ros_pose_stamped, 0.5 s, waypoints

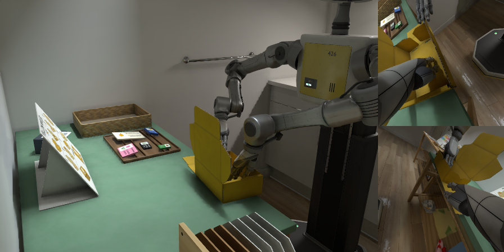R 403 -276 802, 7 9 -99, 62 78 12, 39, tips 30 105 101, 29 155 104, 5 165 110, -19 156 105. L 535 95 834, 0 38 -92, -5 92 38, 40, tips 30 -104 101, 29 -155 105, 5 -166 110, -19 -156 105. Base. Camera 1198 839 1396, -46 -83 -33, -88 48 0
right_pose: {position: {x: 0.4031, y: -0.2758, z: 0.8021}, orientation: {x: 0.330, y: 0.942, z: 0.056, w: 0.019}}
right_gripper: {position: 0.0390}
right_thumb: {thumb_x: 0.0305, thumb_y: 0.1047, thumb_z: 0.1010}
right_index: {index_x: 0.0292, index_y: 0.1548, index_z: 0.1044}
right_middle: {middle_x: 0.0047, middle_y: 0.1651, middle_z: 0.1103}
right_ring: {ring_x: -0.0192, ring_y: 0.1564, ring_z: 0.1051}
left_pose: {position: {x: 0.5351, y: 0.0952, z: 0.8341}, orientation: {x: -0.023, y: 0.980, z: 0.196, w: 0.004}}
left_gripper: {position: 0.0402}
left_thumb: {thumb_x: 0.0304, thumb_y: -0.1042, thumb_z: 0.1007}
left_index: {index_x: 0.0288, index_y: -0.1553, index_z: 0.1045}
left_middle: {middle_x: 0.0047, middle_y: -0.1659, middle_z: 0.1097}
left_ring: {ring_x: -0.0192, ring_y: -0.1565, ring_z: 0.1052}
base: {forward: 0.0000, left: 0.0000, turn_left: 0.000}

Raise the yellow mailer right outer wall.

right_pose: {position: {x: 0.3598, y: -0.2405, z: 0.7471}, orientation: {x: 0.476, y: 0.875, z: 0.075, w: 0.041}}
right_gripper: {position: 0.0389}
right_thumb: {thumb_x: 0.0303, thumb_y: 0.1051, thumb_z: 0.1008}
right_index: {index_x: 0.0288, index_y: 0.1548, index_z: 0.1045}
right_middle: {middle_x: 0.0047, middle_y: 0.1650, middle_z: 0.1104}
right_ring: {ring_x: -0.0192, ring_y: 0.1566, ring_z: 0.1057}
left_pose: {position: {x: 0.5339, y: 0.1012, z: 0.8239}, orientation: {x: -0.026, y: 0.970, z: 0.241, w: -0.007}}
left_gripper: {position: 0.0250}
left_thumb: {thumb_x: 0.0303, thumb_y: -0.1042, thumb_z: 0.1007}
left_index: {index_x: 0.0286, index_y: -0.1551, index_z: 0.1049}
left_middle: {middle_x: 0.0035, middle_y: -0.1480, middle_z: 0.1258}
base: {forward: -0.0001, left: 0.0000, turn_left: -0.001}
